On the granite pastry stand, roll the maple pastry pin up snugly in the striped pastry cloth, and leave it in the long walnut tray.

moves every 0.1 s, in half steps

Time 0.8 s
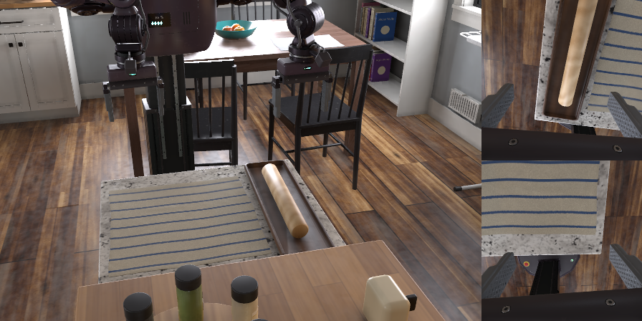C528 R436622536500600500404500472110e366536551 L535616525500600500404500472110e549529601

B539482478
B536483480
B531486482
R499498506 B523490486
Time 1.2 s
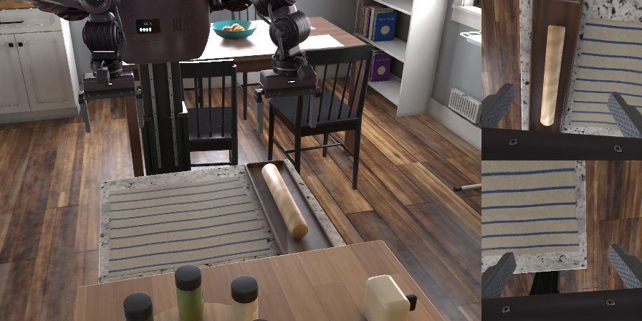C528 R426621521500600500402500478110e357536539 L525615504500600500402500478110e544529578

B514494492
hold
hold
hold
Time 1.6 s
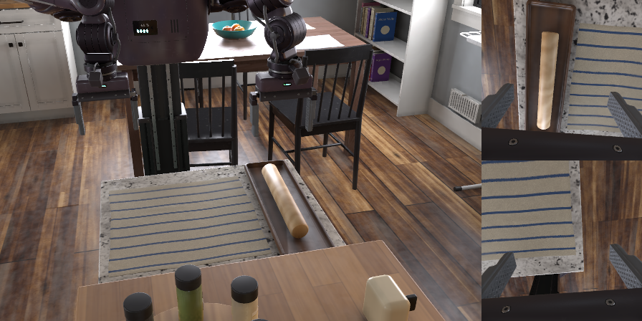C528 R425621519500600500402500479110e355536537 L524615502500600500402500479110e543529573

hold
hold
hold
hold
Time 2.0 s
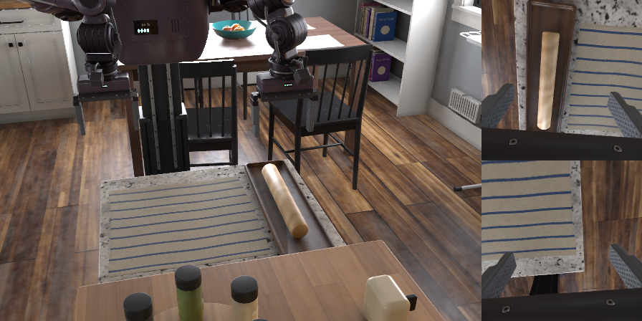C528 R425622518500600500402500479110e356536536 L524616501500600500402500479110e542529573

hold
hold
hold
R500500502 L500500502
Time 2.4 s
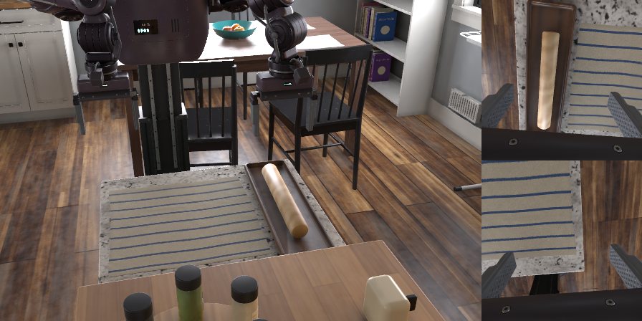C528 R425621519500600500402500479110e355536536 L524615502500600500402500479110e542529573

R500510500e505512497 L500510500e493514493
R500526502e505528497 L500526502e495530493
R498540502e505540497 L499540504e495542493
R500550502e505546497 L499550504e495548493
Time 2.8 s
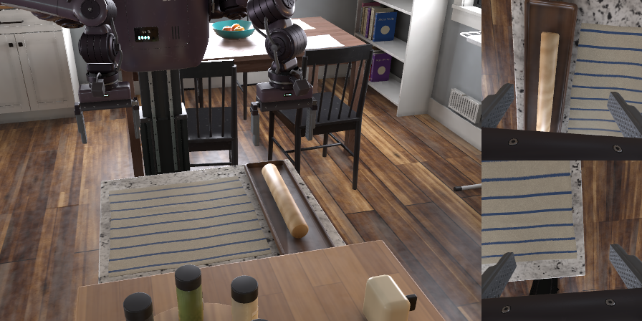C528 R425628519500600500402500479110e356541536 L524622501500600500402500479110e542534572

R499550504e505548497 L499550504e495550493
R499544504e503546496 L498544502e495548493
R498536502e502542498 L498536502e495542493
R498534502e502538498 L499534504e495540495
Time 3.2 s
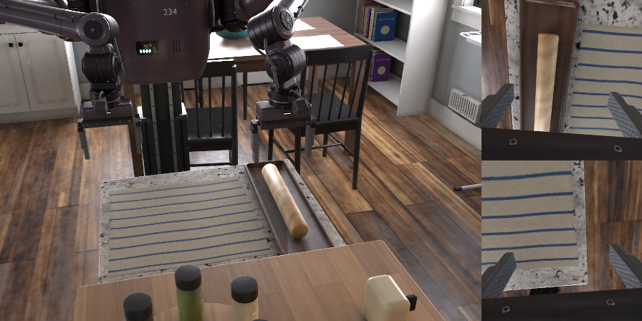C528 R425638519500600500402500479110e356551536 L524632501500600500402500479110e543544572

R500530502e504536501 L499530504e493538495
R500518502e504526501 L499518504e492528497
R500504502
hold
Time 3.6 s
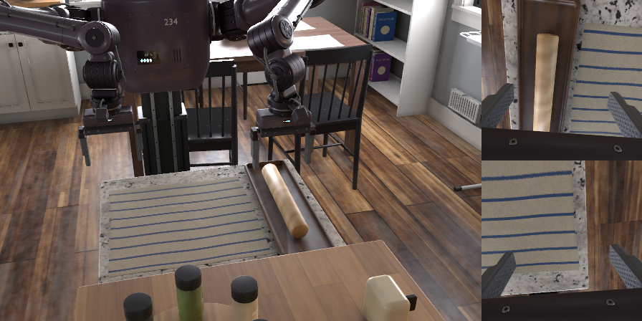C528 R425641519500600500402500479110e355556537 L524635501500600500402500479110e542549573

hold
L500500502
R500500502500500500490 L500500502500500500495
R499500496500490500500e506490501 L499500506
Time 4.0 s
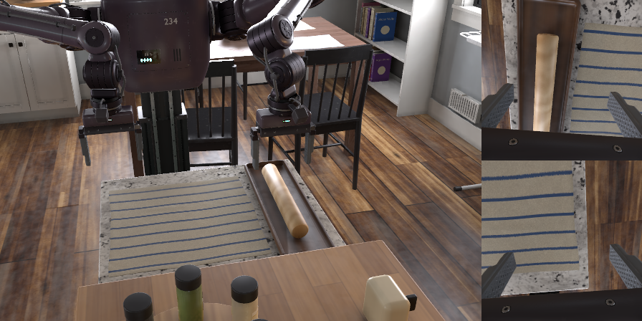C528 R425642519500600500403500478110e356556537 L524636502500600500402500479110e542549573

R494498485500474500480e511472506 L502500514500500500489
R490498464500464500500e513472504 L504500527
R487500443500462500470e516486499 L506504539500500500494
R488506425500464500500e524498490 L508512552500502500500
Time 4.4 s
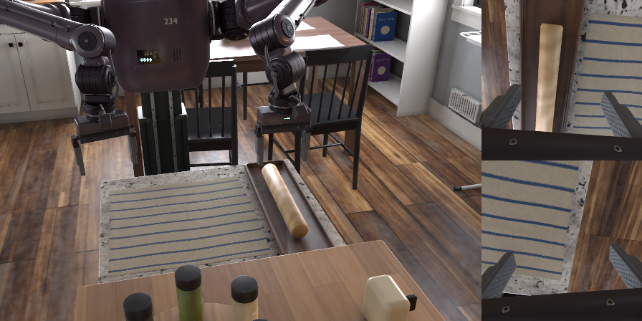C528 R423642509500600501412500453104e358551538 L525637508500600500402500479093e546549576

R491510409498464500460e535502484 L510520562500502500495
R498518404498462500500e548506478 L509532566
R504526405498462500477e562512472 L509546564500500500494
R511534409498462500500 L507556554
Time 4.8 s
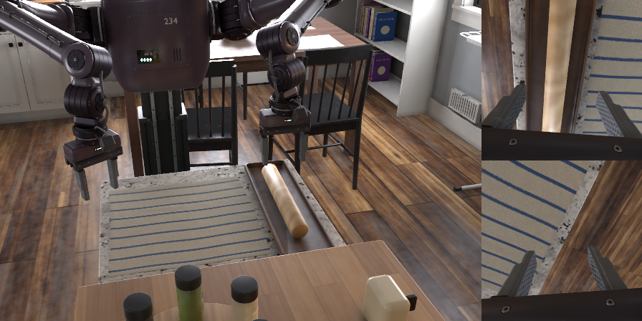C528 R423647487500600500428500430060e367552533 L527645521500600500402500480082e555552586

R519540410498462500490 L505562541500500500495
R522544418498462500500 L504560527500502500500
R523542433498462500490e577548476 L502552514500502500495
R520534453498462500500e564548482 L499538508
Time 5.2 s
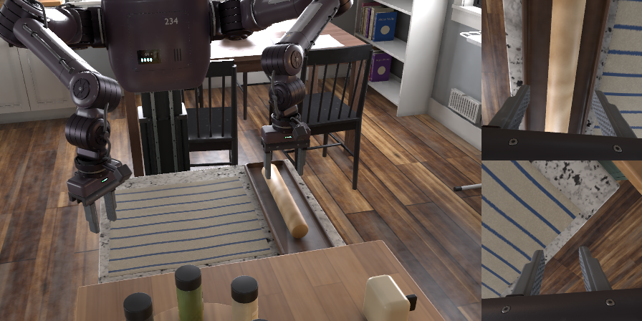C528 R429656470500600501452500412040e383560528 L528658526500600500402500481072e559558587

R513522472498462500500e547540488 L497524506
R506510487498472500500 L497512504
hold
hold
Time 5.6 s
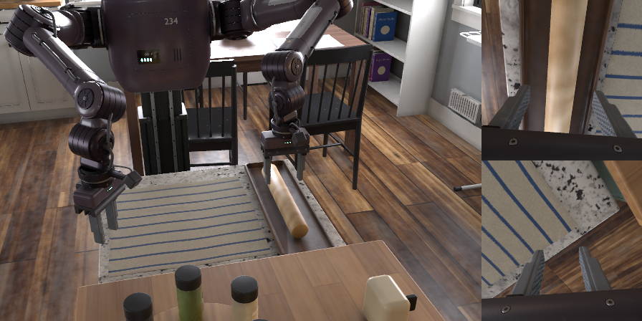C528 R430658467500600500466500406040e388564527 L528660526500600500402500481072e559560587

R497500504500500500500
hold
hold
hold
L497498504
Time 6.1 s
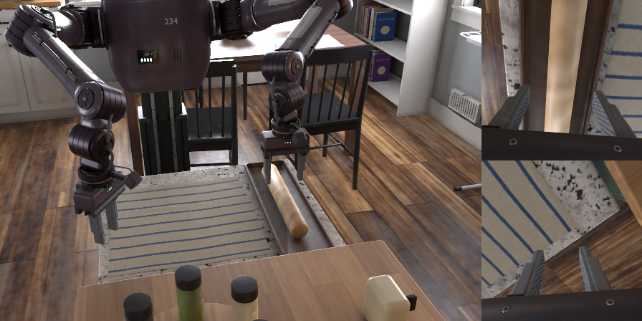C528 R430658467500600500466500406040e388564527 L528660526500600500402500481072e559560587

R495498505 L497496504
L497496504
R497498506
hold
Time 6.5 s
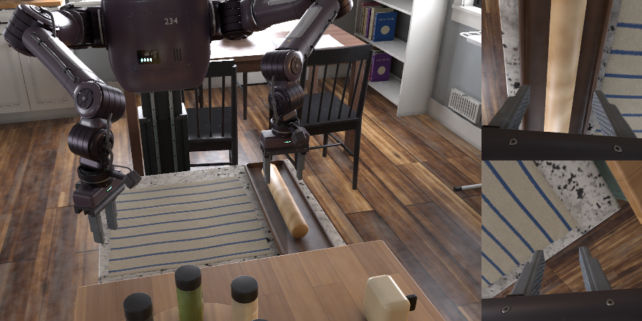C528 R430658468500600500466500406040e388564527 L527660526500600500402500481072e559560587

hold
L498506502e499516492
L500518502e502526490
L499536504e500532486
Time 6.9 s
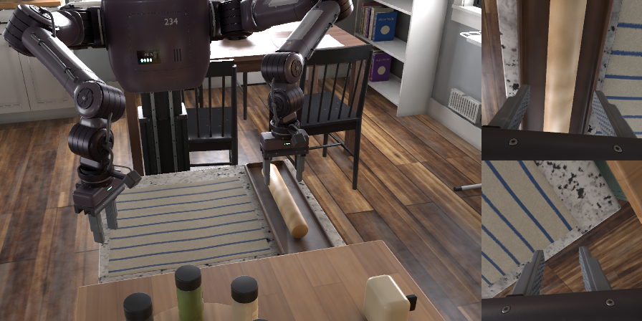C528 R430658468500600500466500406040e388564527 L527662526500600500402500481072e560562587

L500548502e499532484
L500554502
L498552502500502500460
L497540504500502500460
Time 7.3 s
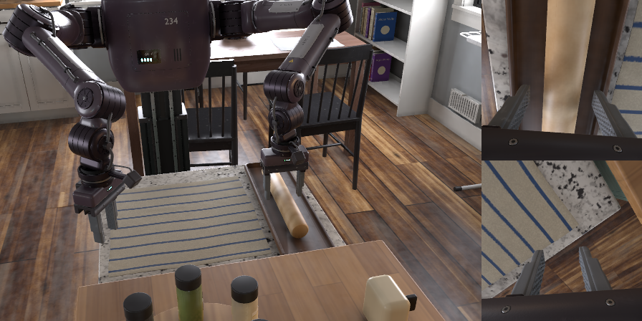C528 R430658468500600500466500406040e388564527 L528673526500600500402500481072e560569584

L497524504500500500460
hold
L498500502498500500466
hold
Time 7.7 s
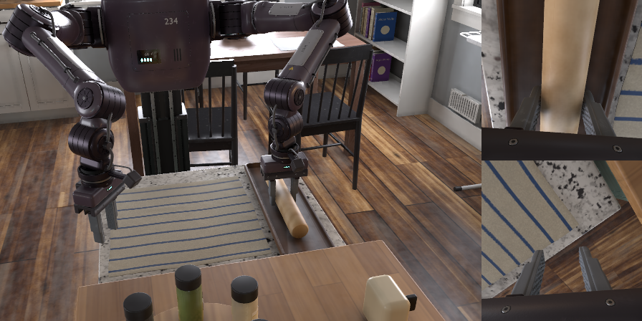C528 R430658468500600500466500406040e388564527 L527677527500600500402500481043e559570583

L498498502500500500500
hold
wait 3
R498498502500496500500 L498492502
R498498502500490500500 L498486502500502500500
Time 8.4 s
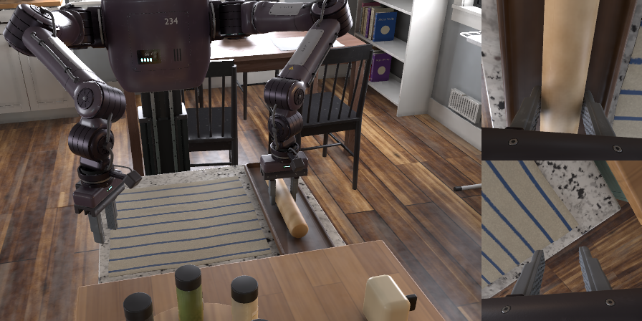C528 R430658468500600500469500405040e388564527 L527676527500600500402500481043e559570583

R497498504500488500500 L496476499500516500500
R497498506500488500500 L490468498500530500500
R497498504500488500500 L481458495500536500500
R497500504500490498500 L471454489500536498500
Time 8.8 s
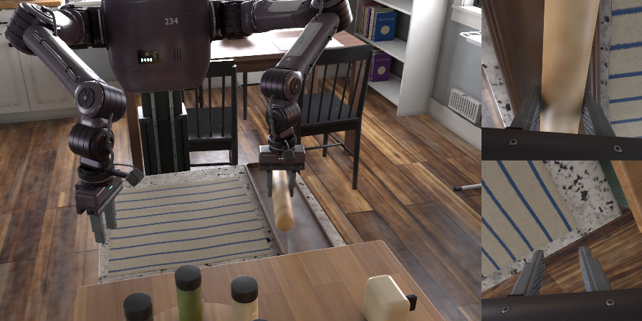C528 R430658468500600500477500403040e388563527 L525669525500600500400500504043e559567583

R497500504500490498500e507512497 L458456483500536500500
R495500503500488500500 L447460477500536500500
R495500503498490500500 L438466471500536500500
R498498502498490500500 L430474470500536500500
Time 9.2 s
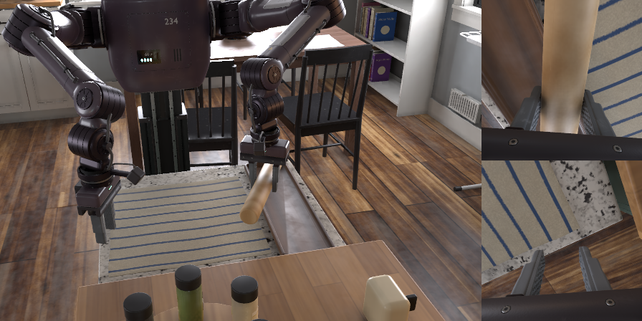C528 R430658468500600500485500401040e387564527 L513662519500600501405500531043e553562577

R498498502500488500500 L426482469498536500500
R497498504500488500500 L426488467498536500500
R499498504500490500500 L426494467500536500500e436496449
R499498504500490500500 L426498467500536500500e431494452
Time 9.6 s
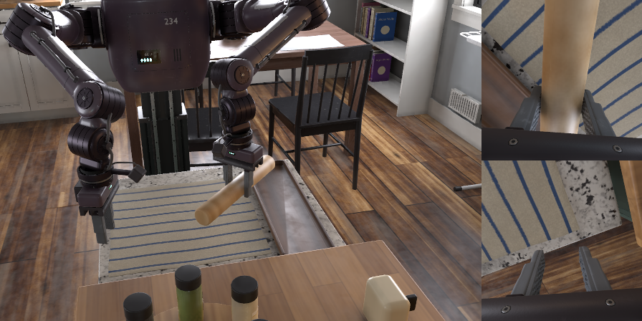C528 R430658468500600500494500400040e388563527 L497660512500600501417500556043e541561566

R497498504500488500500 L428504468498536500500e432500456
R497498504500488500500 L428508468498536502500e430508458
R499498504500490500500e509512497 L428516470500536502500
R499500504500490500500e507516497 L432522470500536500500
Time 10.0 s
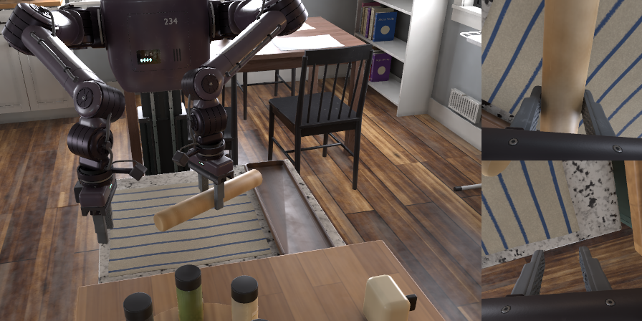C528 R430658468500600500502500400040e388563527 L481664504500600501436499577043e527562557

R499500504500488500500e507514497 L438526471498536500500
R499498504500488500500 L445532477498534500500
R499498504500490500500 L456534483498536500500
R501498504500490500500 L468536486500536500500
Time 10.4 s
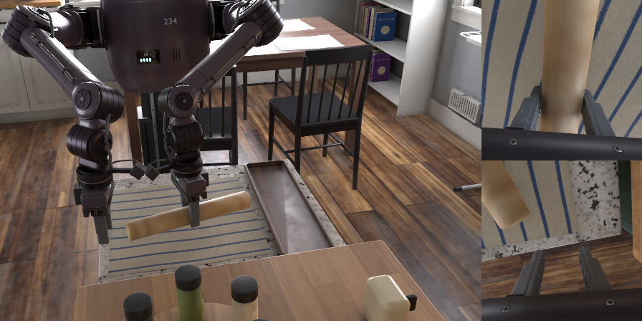C528 R429658468500600500511500401040e387564527 L470672498500600500460500592043e513566552

R501496504500488500500 L481532493500536502500
R501498504498488500500 L490528498498534502500
R501498504498490500500 L496518499498520500500e485522495
R499498504500490500500 L500510502e495528495
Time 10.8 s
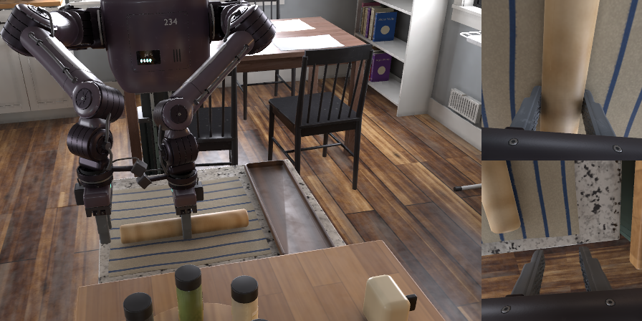C528 R430658468501600500519500402040e387564527 L468678497500600500479500598043e508570550

L501504504e494516497
R501498504 Le492504499
hold
L502496502
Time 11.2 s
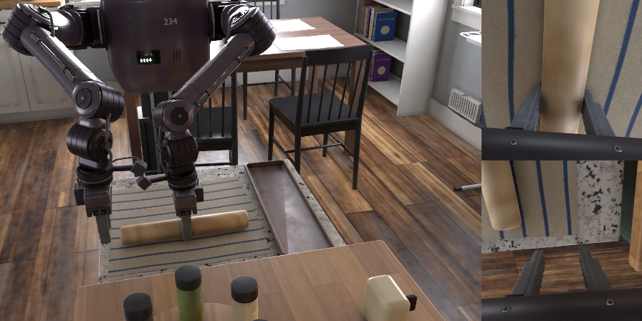C528 R430658468500600500521500402040e387563527 L468678497500600500478500598043e508572550

hold
hold
R501498504 L503496505
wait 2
R501498504
hold
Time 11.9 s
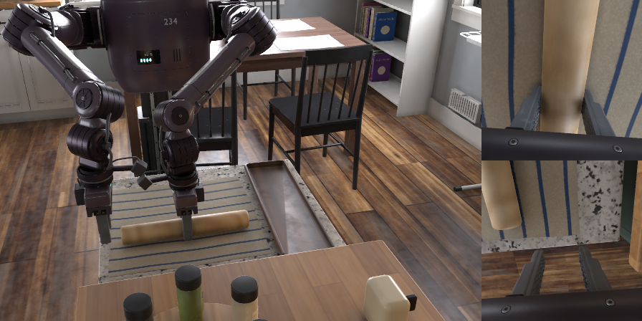C528 R430658468500600500521500402040e388564527 L468678497500600500478500598043e508571550

hold
L502498502500500500519
hold
L501498504
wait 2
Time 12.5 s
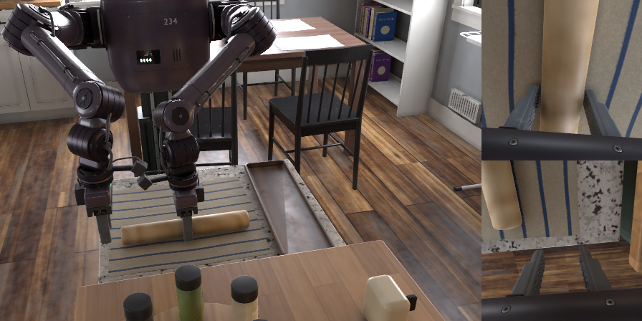C528 R430658468500600500521500402040e388564527 L468678497500600500478500598059e508572550

hold
R503500505 L504494503
R505502505 L508484503
R512504504 L518468503
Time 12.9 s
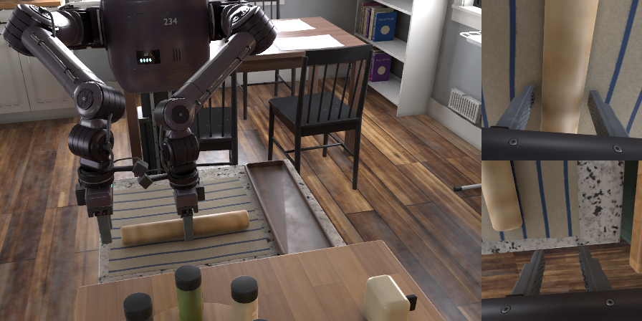C528 R430659468500600500521500402040e388564527 L469677497500600500478500598062e509571550

R519508505 L533454499
R525516506 L552448492
R527526507 L572448482
R529536507 L588460472500500500493
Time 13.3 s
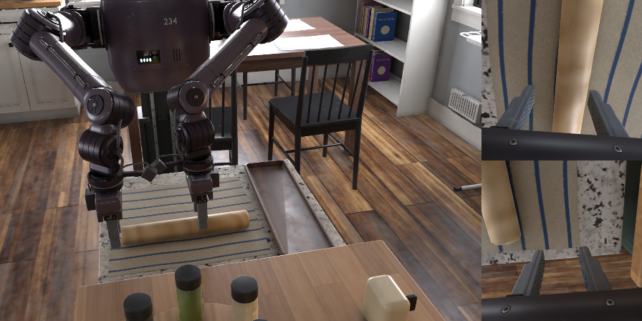C528 R435662468500600500521500402040e392567526 L479666495500600500478500598062e516564553

R528544505e535548496 L593480465e524508504
R522548504e533552497 L591502463500500500485e517534497
R512546504 L587526462e505548493
R505538505 L570546469500500500481e492558488
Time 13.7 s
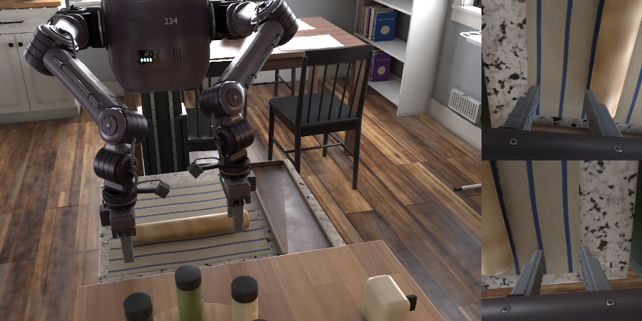C528 R440673469500600500521500402040e397576526 L500667486500600500478500598047e521568554

R501530504 L546556481e484564487
R499522506 L524550492e479554490
R499514506 L508536499
R497506504 L502520502
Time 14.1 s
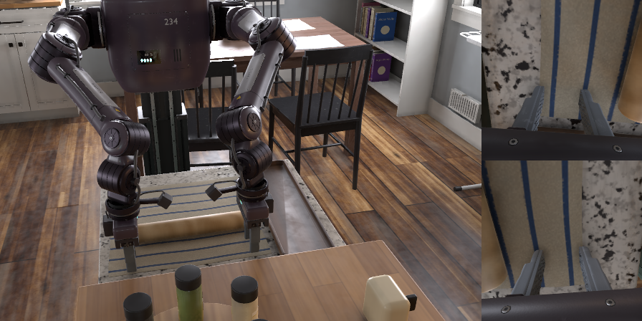C528 R441678469500600500521500402040e399579526 L506678483500600501478499598040e520578552

R497500504
hold
hold
hold
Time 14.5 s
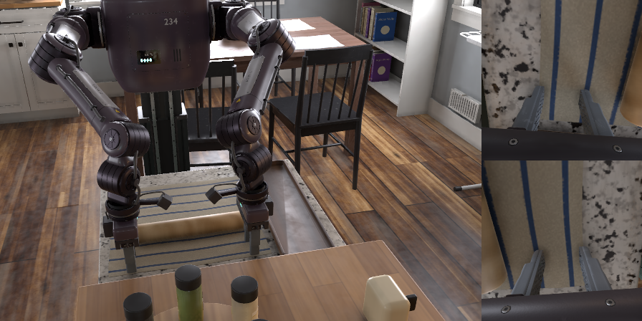C528 R441679469500600500521500402040e399579526 L507678483500600500478500598040e519579552

hold
L499500506
R497498504
L497498506
